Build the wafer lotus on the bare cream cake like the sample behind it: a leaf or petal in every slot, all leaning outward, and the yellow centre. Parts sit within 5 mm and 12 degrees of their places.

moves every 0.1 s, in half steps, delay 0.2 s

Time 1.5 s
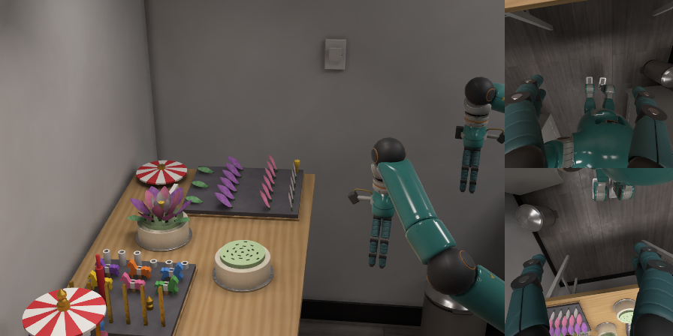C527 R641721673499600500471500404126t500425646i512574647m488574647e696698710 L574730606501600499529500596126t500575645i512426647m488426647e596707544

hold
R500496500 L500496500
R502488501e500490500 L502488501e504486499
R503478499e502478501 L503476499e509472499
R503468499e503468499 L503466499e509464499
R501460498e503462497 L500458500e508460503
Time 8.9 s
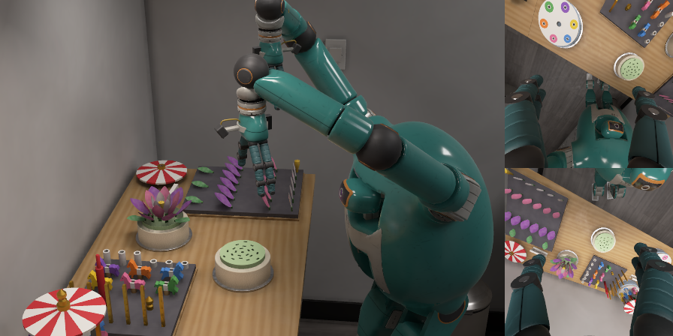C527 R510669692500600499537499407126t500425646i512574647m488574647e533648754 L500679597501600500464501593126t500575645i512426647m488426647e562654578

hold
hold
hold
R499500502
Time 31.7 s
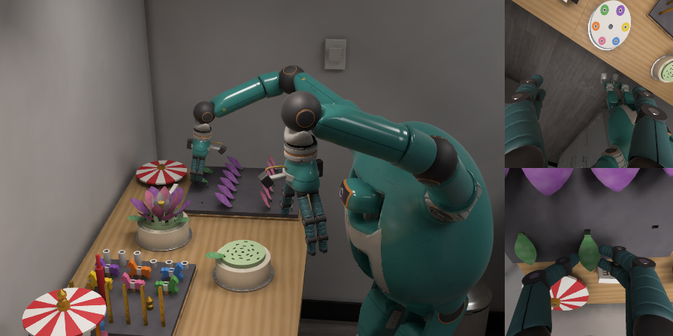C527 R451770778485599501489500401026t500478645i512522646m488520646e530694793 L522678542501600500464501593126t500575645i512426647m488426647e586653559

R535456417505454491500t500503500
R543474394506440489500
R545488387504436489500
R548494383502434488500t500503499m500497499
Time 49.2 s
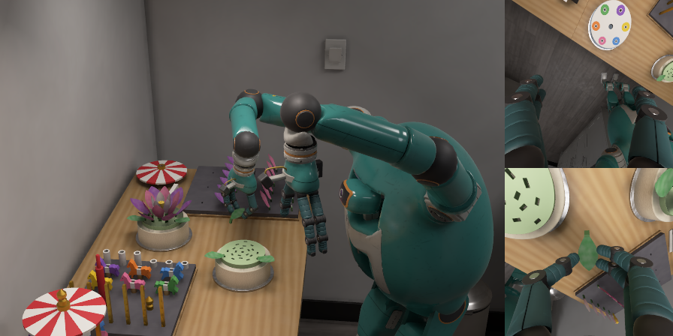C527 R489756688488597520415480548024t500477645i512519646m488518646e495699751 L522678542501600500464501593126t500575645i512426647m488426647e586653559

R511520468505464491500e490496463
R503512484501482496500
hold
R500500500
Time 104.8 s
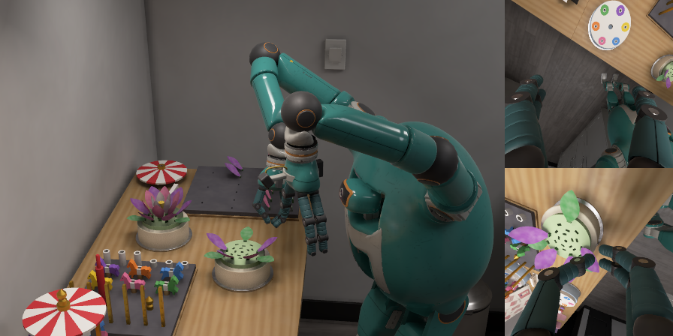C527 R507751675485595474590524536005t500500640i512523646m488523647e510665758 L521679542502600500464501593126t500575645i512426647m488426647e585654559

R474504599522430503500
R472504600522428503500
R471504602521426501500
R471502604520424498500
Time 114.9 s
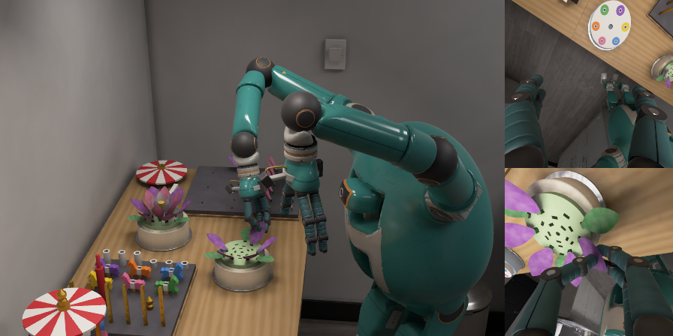C527 R501759672515592465550524583000t500502640i512519648m488519648e505678761 L522678542501600500464501593126t500575645i512426647m488426647e586653559

Rt500498500
Rt500500499i500502499m500502499
hold
hold
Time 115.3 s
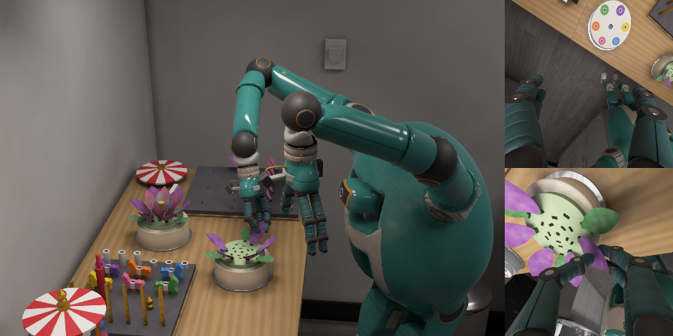C527 R501759672515592465549524583004t500499642i512520648m488520648e505678761 L522678542501600500464501593126t500575645i512426647m488426647e586653559

Ri500502499m500502499
Ri500502500
Ri500501500m500501500
R499498502
R501490509
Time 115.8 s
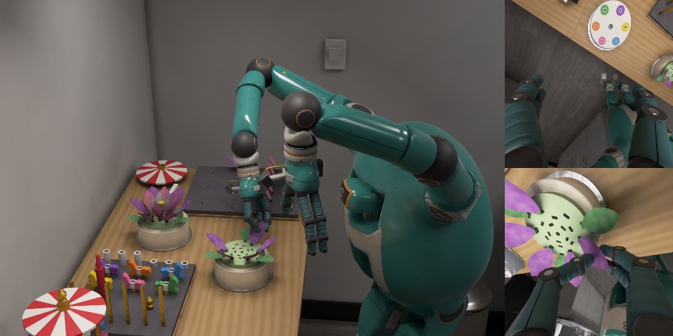C527 R501759672515592465549524583006t500499641i512523647m488523646e505678761 L522678542501600500464501593126t500575645i512426647m488426647e586653559

R503480516502500501500
R502464518509500503500
R503452516517500506500
R502448507522500510500e507458475
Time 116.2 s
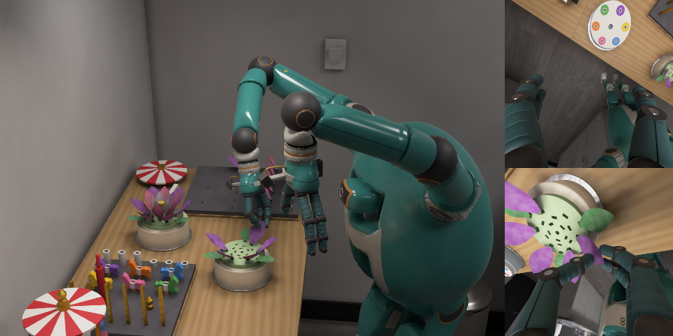C527 R502755675514594467549522584007t500499641i512523647m488523647e507676764 L522678542501600500464501593126t500575645i512426647m488426647e586653559

R501452498524500510500
R501472498517500506500
R500492500506500502500
hold
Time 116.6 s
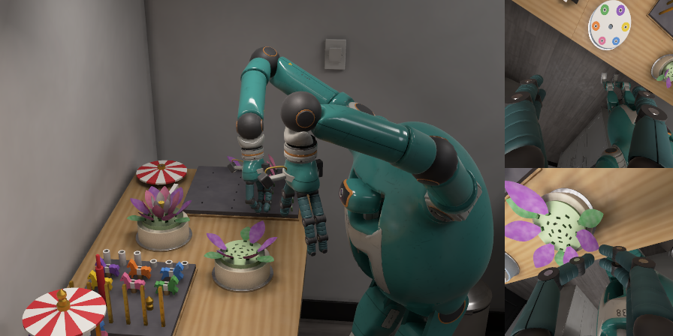C527 R502745676507598482548512587007t500499641i512523647m488523647e508668758 L522678541501600500464501593126t500575645i512426647m488426647e585653559

hold
hold
B502504500
B506511500
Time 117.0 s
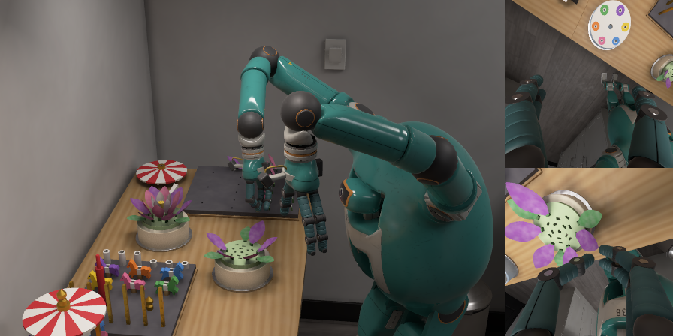C527 R502745677507598482548512587007t500499641i512523647m488523647e508668758 L522678542501600500464501593126t500575645i512426647m488426647e585653559

B511518500
B515524501
B518528501
B520531501
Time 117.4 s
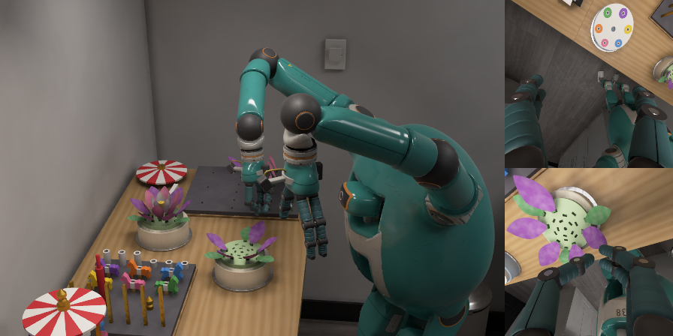C527 R500745668507598482548512587007t500499641i512523647m488523647e506668750 L520678534501600500464501593126t500575645i512426647m488426647e584653551

B520532500
B519532500
B518529501
B516525501
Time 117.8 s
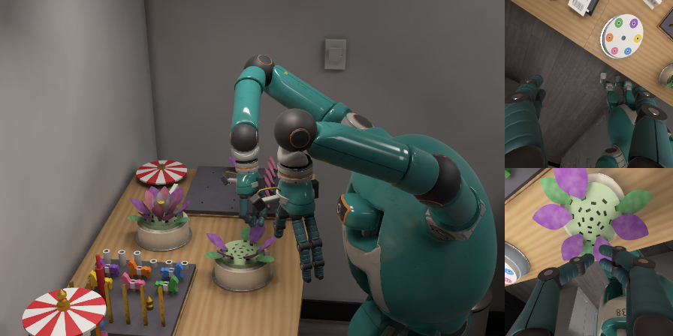C527 R497746652507598482548512587007t500499641i512523647m488523647e503668733 L517678517501600500464501593126t500575645i512426647m488426647e581653535

B512520500
B508513500
hold
hold
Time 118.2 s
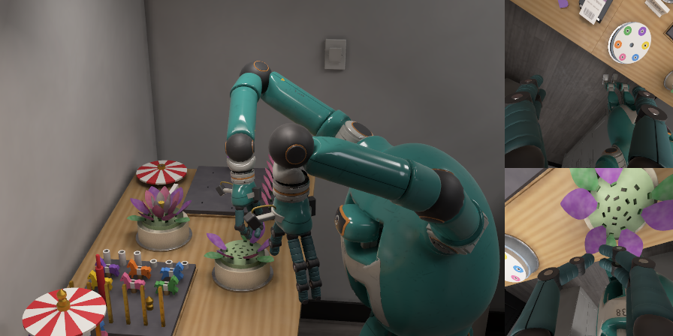C527 R495746640508598482548512587007t500499641i512523647m488523647e501668723 L516679505501600500463500593126t500575645i512426647m488426647e580653524

hold
hold
hold
hold
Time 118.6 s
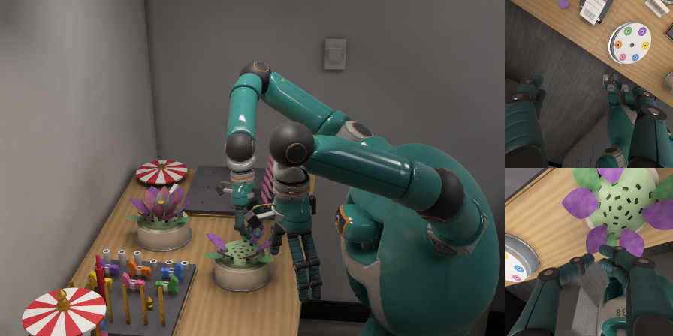C527 R495745641507598482548512587007t500499641i512523647m488523647e501668723 L516678507501600500463501593126t500575645i512426647m488426647e580653524

hold
hold
hold
hold
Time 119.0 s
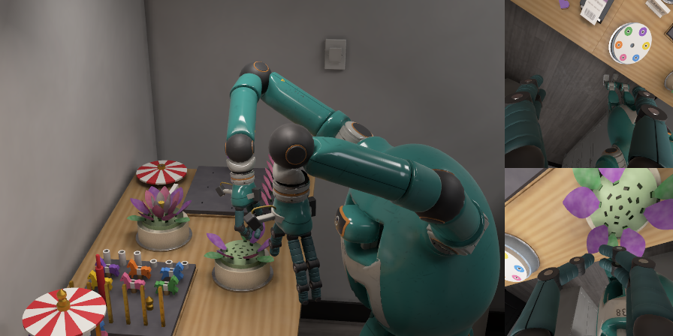C527 R495746641507598482548512587007t500499641i512523647m488523647e501668723 L516678506501600500463501593126t500575645i512426647m488426647e580653524

R497502527503518497500
R493502557507540492500
R489504587512560489500
R486506607517574487500
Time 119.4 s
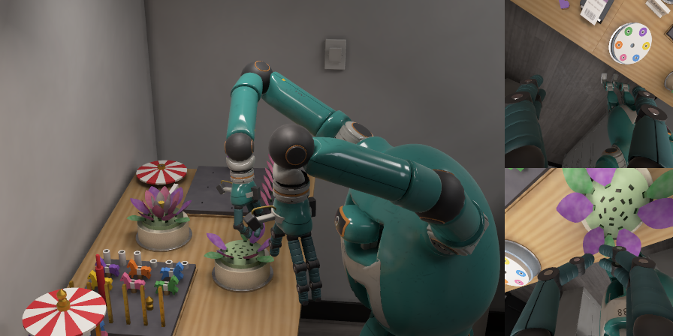C527 R494746647508598483560509579007t500499641i512523647m488523647e503669728 L516678506501600500463501593126t500575645i512426647m488426647e580653524

R485506618518582485500
R486506622519586488500
R485506624520586490500
R486506622522586491500
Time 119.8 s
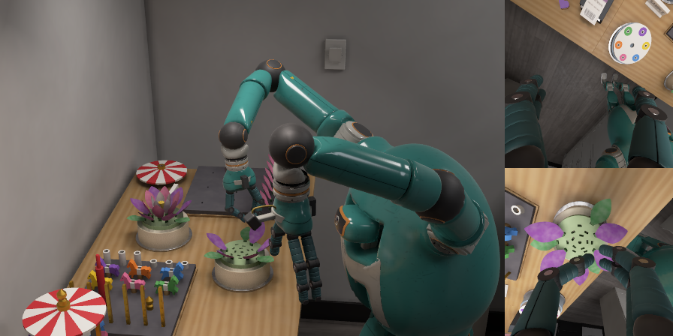C527 R491747672510599490595493530007t500499641i512523647m488523647e515675745 L516678506501600500463501593126t500575645i512426647m488426647e580653524

R485506624524586491500
R486506622523586493500
R484506621522586497500
R484506621524586498500
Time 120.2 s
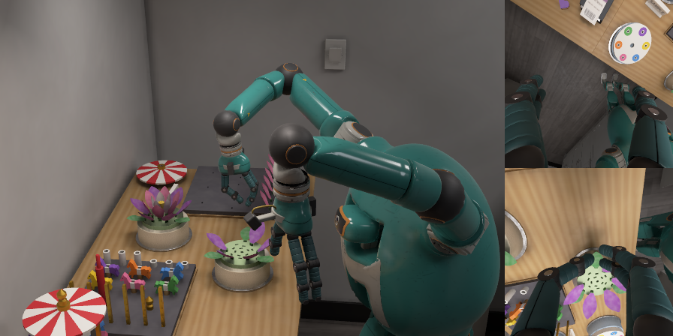C527 R488749700514599498592487463007t500499641i512523647m488523647e528682757 L516678506501600500463501593126t500575645i512426647m488426647e580653524

R486506622526586498500e543528528
R486506622527584501500
R484506619527584503500
R486508622528586505500
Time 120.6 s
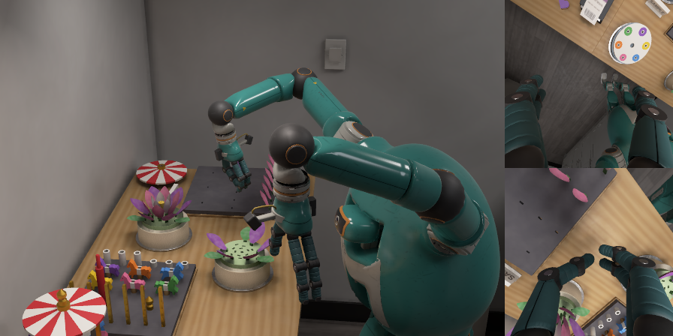C527 R484750727516598506549497413007t500499641i512523647m488523647e538688763 L516678506501600500463501593126t500575645i512426647m488426647e580653524

R484506621527584507500
R484506621526584509500e509504503
R484506619528582510500e506504502
R484506619530582510500e494500498
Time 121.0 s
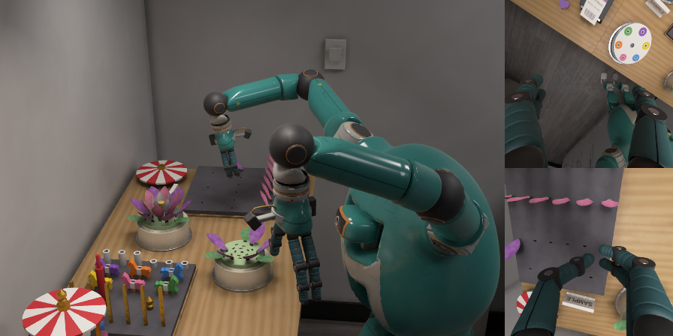C527 R481751755519597513485516402007t500499641i512523647m488523647e542689765 L516678506501600500463501593126t500575645i512426647m488426647e580653524

R484504621532584513500e485494495
R484506621531582515500
R482506621532580517500
R483512617531578519500
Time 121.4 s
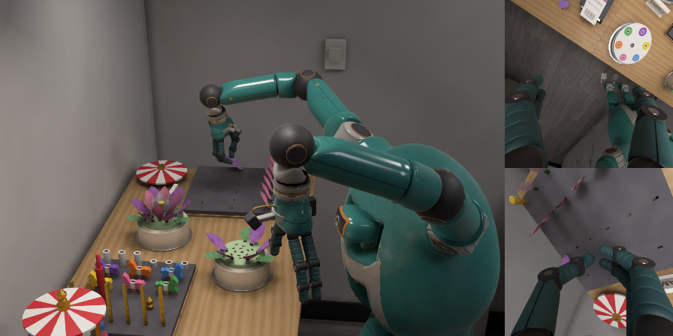C527 R478753783522595521429530436007t500499641i512523647m488523647e539688764 L516678506501600500463501593126t500575645i512426647m488426647e580653524

R484532596526566517500
R485554573521550513500
R490558543514528509500e455514484
R495548515
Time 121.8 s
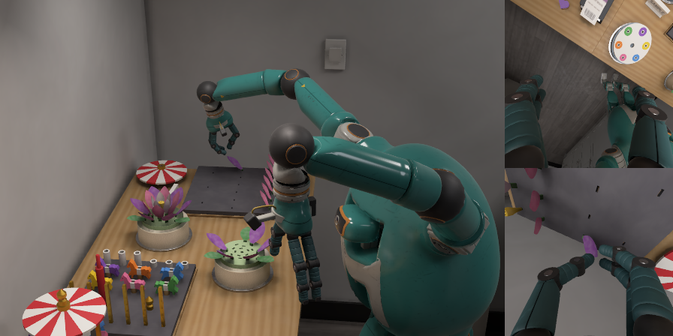C527 R476760805524593527405528486007t500499641i512523647m488523647e527686758 L516678506501600500463501593126t500575645i512426647m488426647e580653524

R499532504
hold
hold
hold
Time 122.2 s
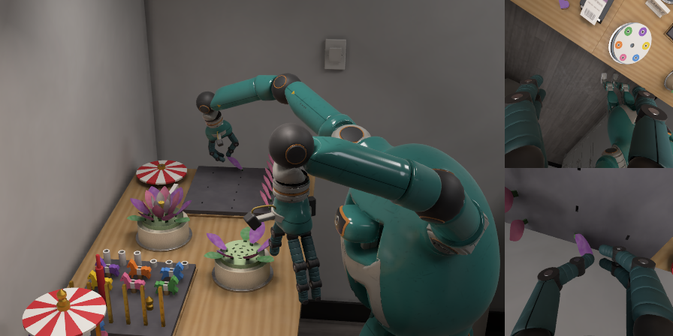C527 R475766807523593528404527490007t500499641i512523647m488523647e524689757 L516678506501600500463501593126t500575645i512426647m488426647e580653524

R509510505
R517520512
R521524513
R518522508
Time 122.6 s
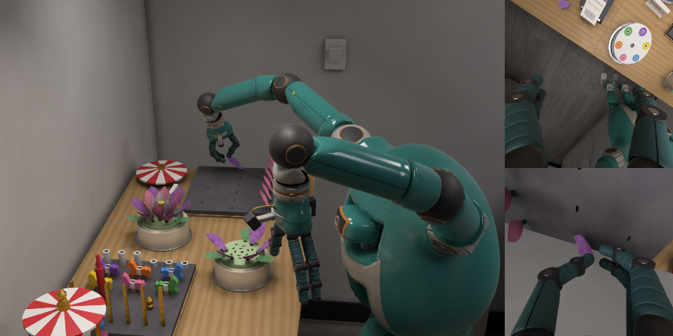C527 R477769808523593529404527490007t500499641i512523647m488523647e525689758 L516678506501600500463501593126t500575645i512426647m488426647e580653524

R515516505
R511510506502500501500
hold
R502502501
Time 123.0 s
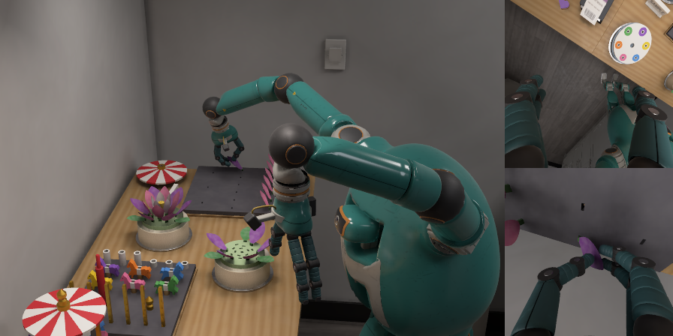C527 R480772809523593529404527490007t500499641i512523647m488523647e527689759 L516678506501600500463501593126t500575645i512426647m488426647e580653524

hold
hold
Rt500505497i500498501m500498501
hold
Rt500505497
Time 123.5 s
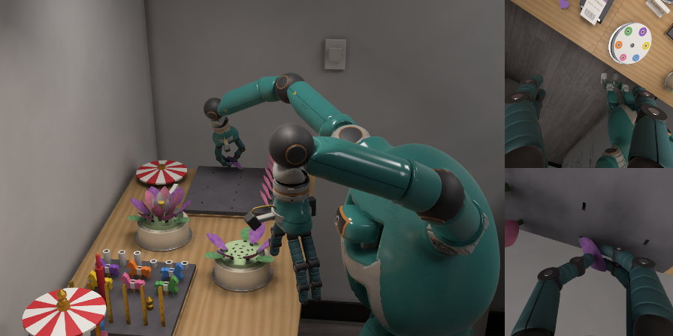C527 R480773809523593529404527490005t500500640i512522647m488523647e527689759 L516678506501600500463501593126t500575645i512426647m488426647e580653524

Rt500504498i500498500m500498500
Ri500498500m500497500
Ri500498500
Ri500498500m500497500
Ri500497500m500497499
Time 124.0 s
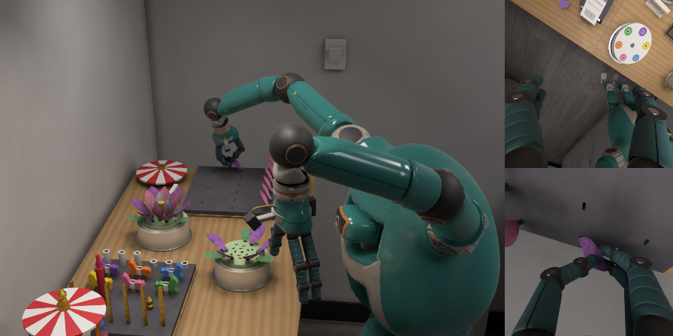C527 R480773810523593529404527490000t500506637i512520647m488520648e527689759 L516678506501600500463501593126t500575645i512426647m488426647e580653524

Rt500501499m500497500
Rt500502498i500497500m500496499
Ri500496499
Rm500496499
R500498500t500503498i500496499
R500492500m500496499
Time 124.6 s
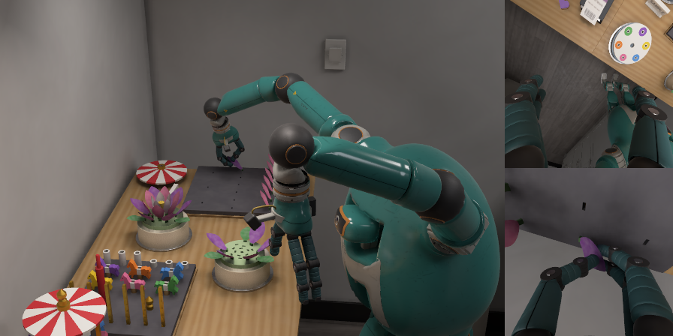C527 R480773809523593529404527490000t500506637i512518648m488517648e527689759 L516678506501600500463501593126t500575645i512426647m488426647e580653524

R500484500i500496499
R500480500
R500474500
R500458500498498499500
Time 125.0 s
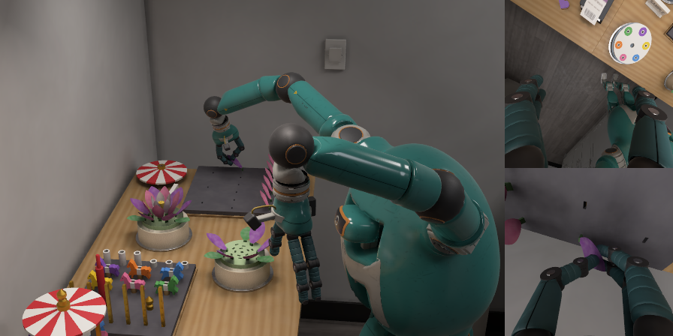C527 R480770809523593529404527490000t500506637i512517648m488517648e528688759 L516678506501600500463501593126t500575645i512426647m488426647e580653524

R501442492497492497500
R502444465487464489500
R503456436477434480500
R506474422472420476500
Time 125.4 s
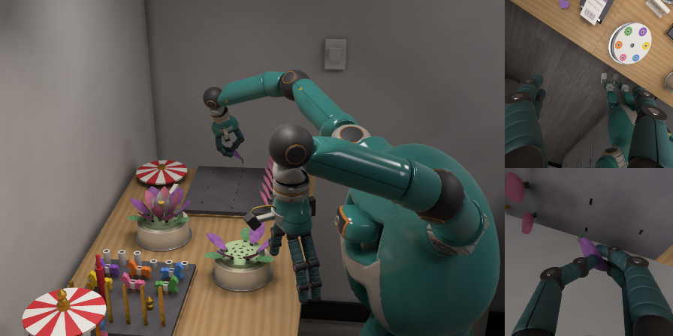C527 R480760808523593528406528483000t500506637i512517648m488517648e534686761 L516678506501600500463501593126t500575645i512426647m488426647e580653524

R504490419470414475500
R503498418470412477500
R503498417470412477500
R506498415469412479500e511502504
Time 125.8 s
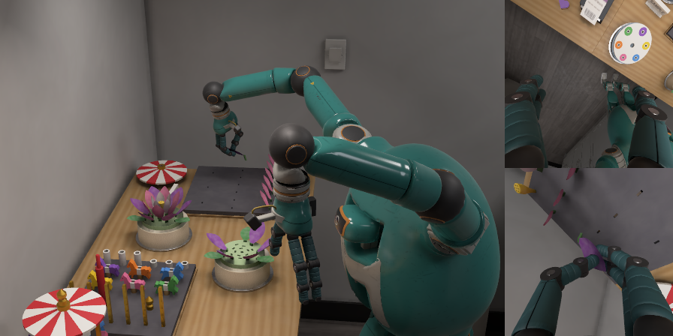C527 R481755790523594524441533427000t500506637i512517648m488517648e540685763 L516678506501600500463501593126t500575645i512426647m488426647e580653524

R503498417469412481500e507508504
R503496418469412481500
R503496417470412481500
R504498415470410483500
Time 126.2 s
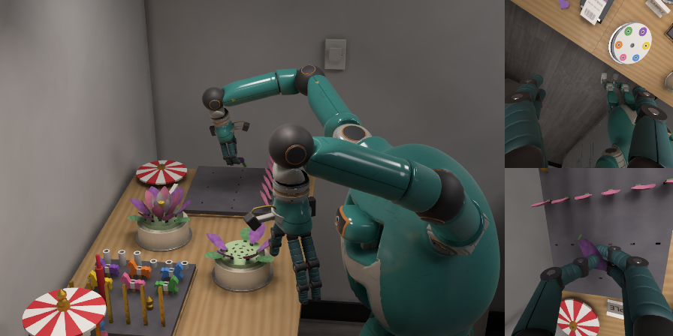C527 R482754771523596519506518402000t500506637i512517648m488517648e542686764 L516678506501600500463501593126t500575645i512426647m488426647e580653524

R503496417469410485500
R503496417468410487500
R505498417468412487500
R505498417470410490500
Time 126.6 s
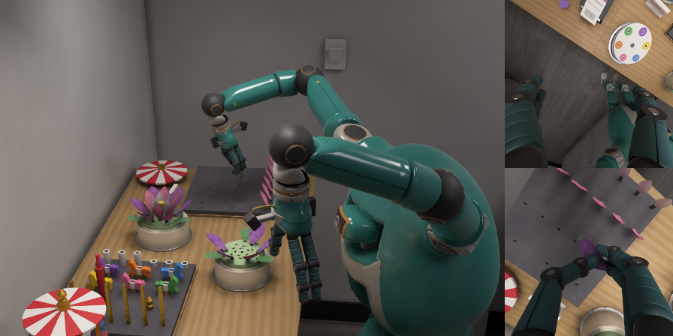C527 R483753753523596514569494428000t500506637i512517648m488517648e540685763 L516678506501600500463501593126t500575645i512426647m488426647e580653524

R503498417469410492500
R504496415469410492500
R504496415469408492500
R505496417470410494500
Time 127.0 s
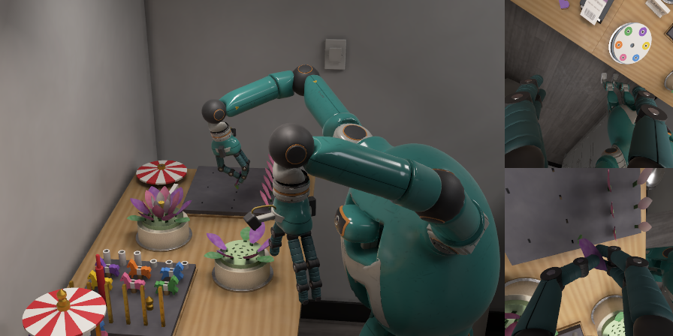C527 R484753734523597508597478492000t500506637i512517648m488517648e536684761 L516678506501600500463501593126t500575645i512426647m488426647e580653524

R505496417470410496500
R503496417469408498500
R505498417469410498500
R505496417469410498500
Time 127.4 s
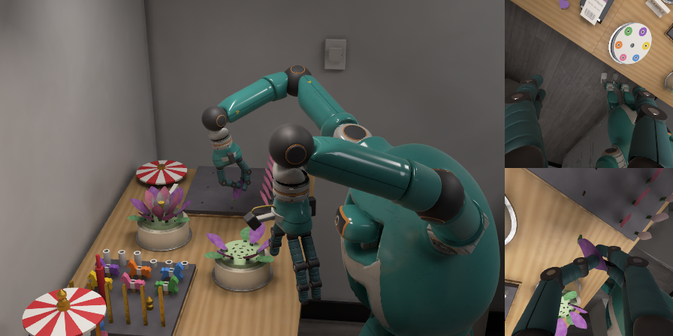C527 R485752715523597503577480561000t500506637i512517648m488517648e529683758 L516678506501600500463501593126t500575645i512426647m488426647e580653524

R505496417470410500500e465490473
R503496417470408502500e462486470
R505496417469410504500
R505498424472414503500
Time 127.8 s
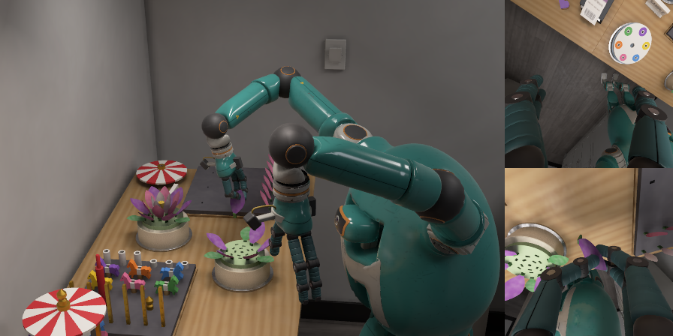C527 R487751696523597497518499598000t500506637i512517648m488517648e520682752 L516678506501600500463501593126t500575645i512426647m488426647e579653524

R504500432475424504500
R502510450480444504500
R502518469487466502500
R500514487495486502500
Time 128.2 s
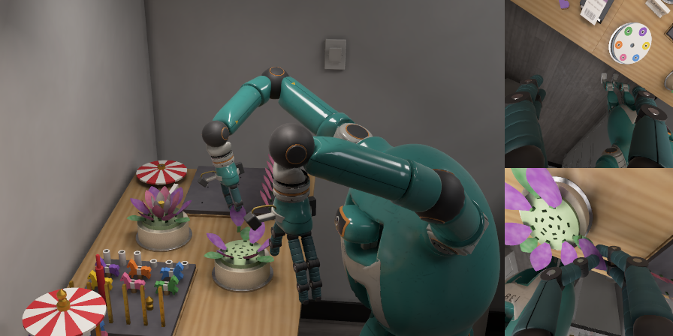C527 R488751679523597492458517589000t500506637i512517648m488517648e513681746 L516678506501600500463501593126t500575645i512426647m488426647e580653524

R501504498497496501500
R500500500
hold
hold
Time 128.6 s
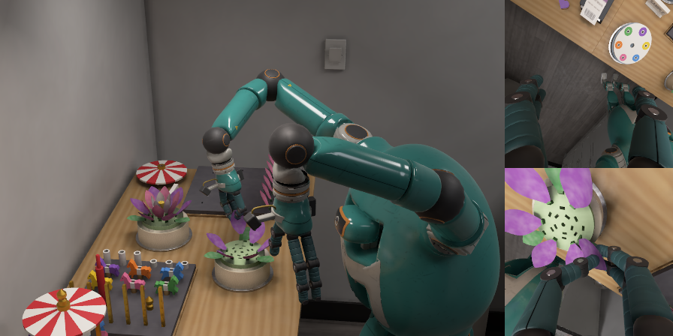C527 R488753677523597490448520583000t500506637i512517648m488517648e512682745 L516678506501600500463501593126t500575645i512426647m488426647e580653524

R494502498501504503500
R489504496501506504500
R487506495501506504500
R489506496501506504500
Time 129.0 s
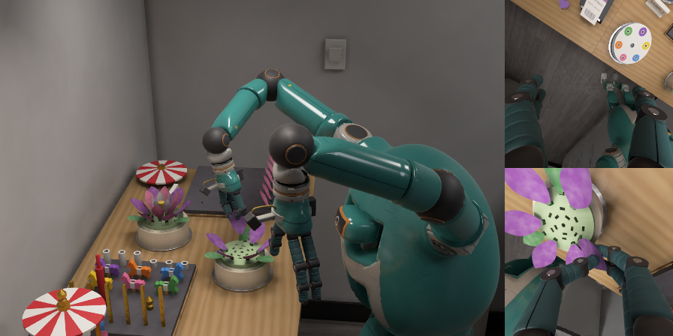C527 R487754676522597490450520584000t500506637i512517648m488517648e511682745 L516678506501600500463501593126t500575645i512426647m488426647e580653524

R496506499499504502500
R502508501500502500500
R504508501
R504506501
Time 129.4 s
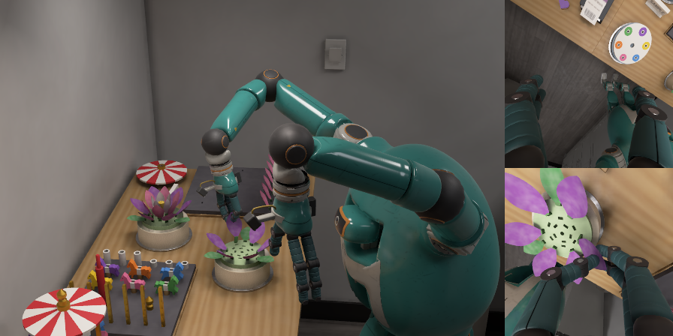C527 R485755676519598490452519586000t500506637i512517648m488517648e511682745 L516678506501600500463501593126t500575645i512426647m488426647e580653524

R504504501
R502504501501500498500
R497506497503500491500
R491508495505500485500
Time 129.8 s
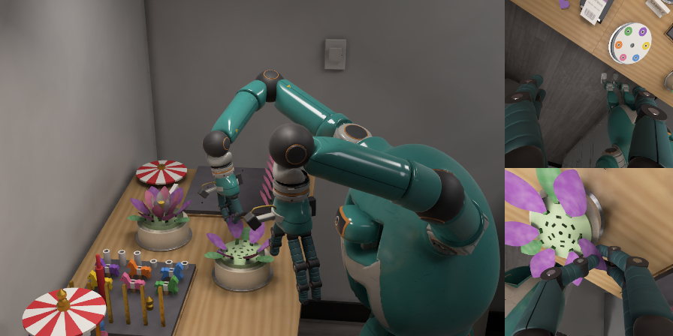C527 R486756676520598490453518586000t500506637i512517648m488517648e511682745 L516678506501600500463501593126t500575645i512426647m488426647e580653524

R487512494506500483500e469500466
R487514494508500484500
R493508496506500489500
hold
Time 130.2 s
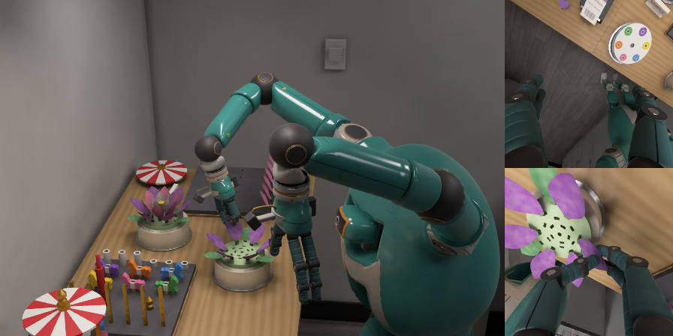C527 R484758675530595494455520587000t500506636i512517648m488518648e504683738 L516678506501600500463501593126t500575645i512426647m488426647e580653524

hold
hold
hold
hold
hold
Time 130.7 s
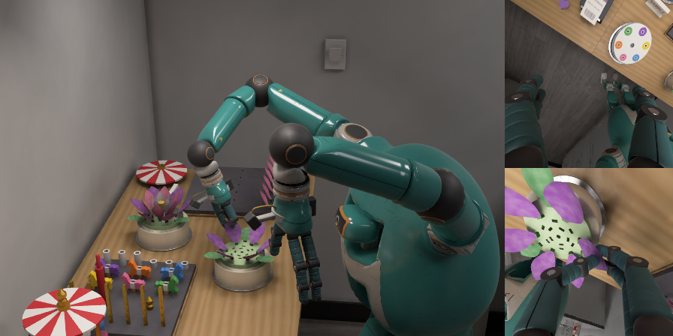C527 R484759675533594495455520587000t500506636i512517648m488518648e504683737 L516678506501600500463501593126t500575645i512426647m488426647e580653524

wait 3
Rt500495504i500502500m500502500
hold
Rt500495504
Rt500495503i500502500m500502500
hold
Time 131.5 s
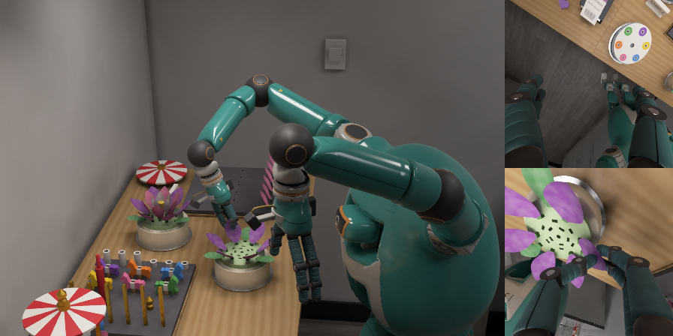C527 R484759675533594495455520587000t500502640i512518648m488519648e504683737 L516678506501600500463501593126t500575645i512426647m488426647e580653524

Rt500496501
Rt500496501i500502499m500502499
Rt500496501
Rt500496501
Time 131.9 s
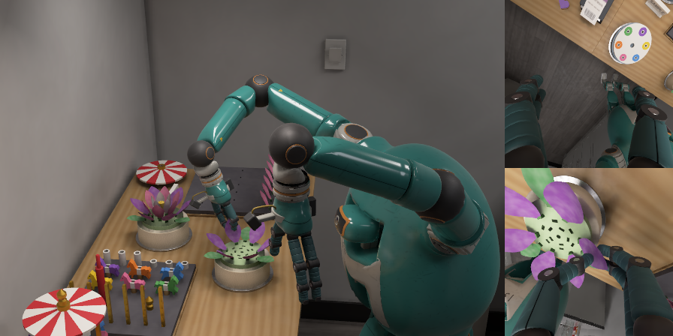C527 R484759675533594495455520587006t500497642i512520647m488521648e504683737 L516678506501600500463501593126t500575645i512426647m488426647e580653524

Rt500496502i500502500
Rt500496501m500501500
Rt500496501
R499500502t500490502
R494492506
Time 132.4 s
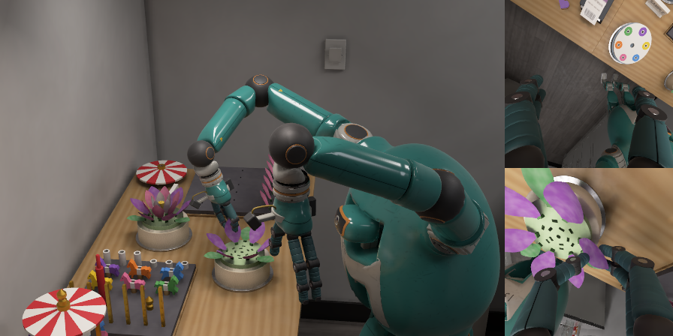C527 R484759675533594495455520587014t500491644i512522647m488522647e504683737 L516678506501600500463501593126t500575645i512426647m488426647e580653524

R485480512t500494501
R486462516498498499500
R492454525498494499500
R512466559491478501500
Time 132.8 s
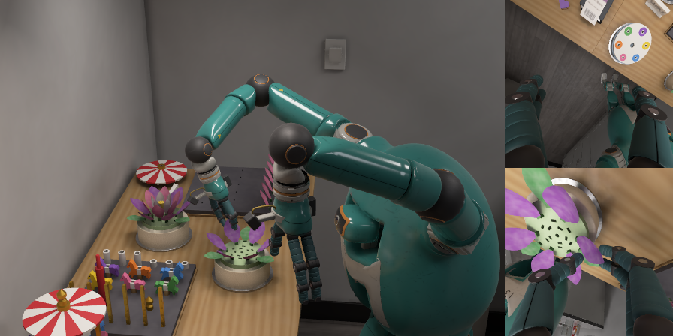C527 R482755677534594495455521587022t500483646i512522647m488523647e505682738 L516678506501600500463501593126t500575645i512426647m488426647e580653524

R528484596485462501500
R538496617483454500500
R539500619483450500500
R539500619483448500500
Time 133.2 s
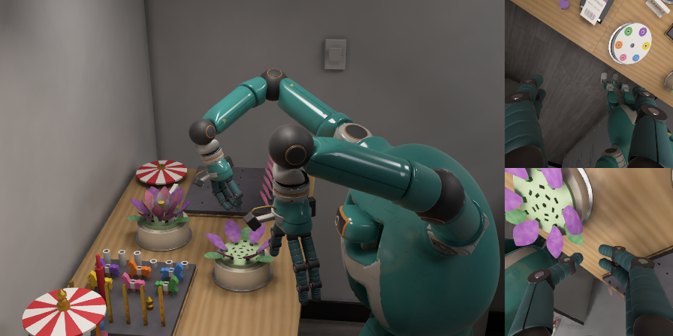C527 R486750696533594495435527571023t500483646i512522647m488523647e518683751 L516678506501600500463501593126t500575645i512426647m488426647e580653524

R540500617483450500500
R540502617483450500500e589512541
R538506617483450500500e582516532
R533526602485456501500
